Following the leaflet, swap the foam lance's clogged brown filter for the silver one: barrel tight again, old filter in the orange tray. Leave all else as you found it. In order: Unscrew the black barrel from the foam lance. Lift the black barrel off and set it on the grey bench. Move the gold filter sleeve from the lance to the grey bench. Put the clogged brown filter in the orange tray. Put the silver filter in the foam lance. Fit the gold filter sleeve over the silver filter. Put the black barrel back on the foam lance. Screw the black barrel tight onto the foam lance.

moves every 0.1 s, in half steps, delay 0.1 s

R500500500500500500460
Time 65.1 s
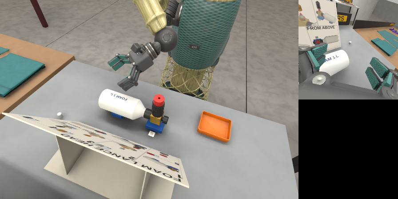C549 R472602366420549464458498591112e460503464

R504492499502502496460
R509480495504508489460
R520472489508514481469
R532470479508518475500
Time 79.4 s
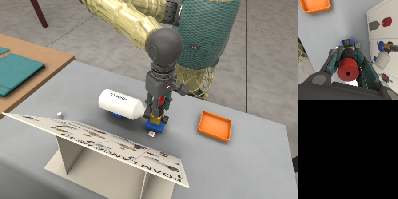C549 R512609337500600501439501421039e441552434

R501496502498394501500
R501494502498396501500
R501494502498396501500e494528492
R501494502498394501500
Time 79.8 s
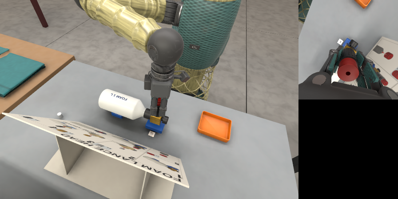C549 R512609337500600501513501401039e440557433

R501494502497394500500
R501494502497394500500
R501494502497396500500
R501494502497396500500
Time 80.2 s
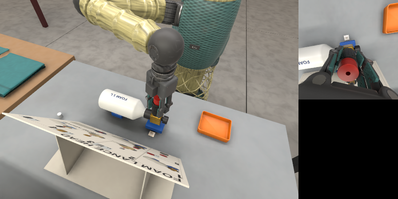C549 R512609337500600501579501439039e439561432

R501492502499394498500e495522497
R501492502499400498500e495522497
R501492502499412498500e496516498
R501492502499440498500e497508500
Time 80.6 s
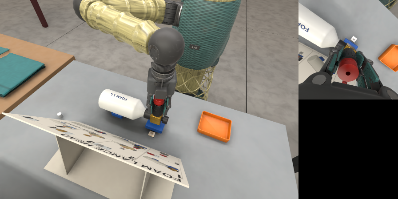C549 R512609337499600500600501508039e439566431

R501492502499472498500e497506500
hold
hold
hold
R501492502499500498518
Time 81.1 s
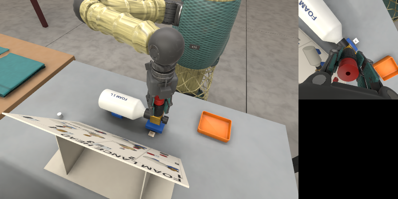C549 R512609337499600500598500521039e438567430

hold
R501496502
hold
R500504500500518500500
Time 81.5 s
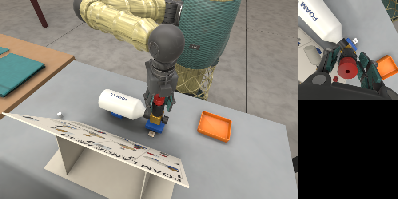C549 R512608337500600500598500521057e438566431

R500500500500548500500
R501498502500574500500
R502500499500592500500
R502500499500602500500
